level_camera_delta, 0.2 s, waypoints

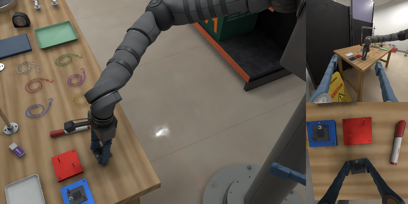R -174 849 493, -16 98 -10, -53 0 85, 46. L 256 609 252, -95 8 32, 32 16 93, 124. Camera 867, 0 77 64, 100 0 0

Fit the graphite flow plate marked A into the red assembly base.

R502505499500500500493 L500500500
